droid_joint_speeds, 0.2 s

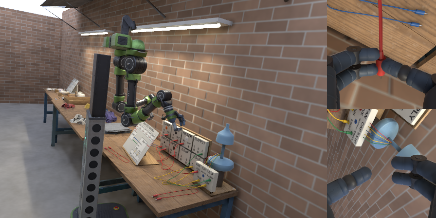R joints 60 -4 140 1 -104 -91, 365 -502 420, 75 0 -66, 48 69 55, 25, tips 0 -21 130, 12 20 131, -12 20 131. L joints 14 -3 112 -39 -109 -76, 438 382 234, 22 5 -97, -59 80 -9, 2, tips 0 9 126, 12 -10 131, -12 -11 131. Torso joints 822. Base. Camera -336 -1845 808, 38 91 -19, 93 -36 13

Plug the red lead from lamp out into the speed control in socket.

[-0.20, -0.02, 0.05, -0.14, -0.02, 0.11, 0.81, 0.000, 0.000, 0.000, 0.000, 0.000, 0.000, 0.000, 0.000, 0.000, 0.07, 0.10, -0.18, 0.04, 0.07, -0.03, 1.00, 0.000, 0.000, 0.000, 0.000, 0.000, 0.000, 0.000, 0.000, 0.000, 0.000, -0.009, -0.011, 0.00]
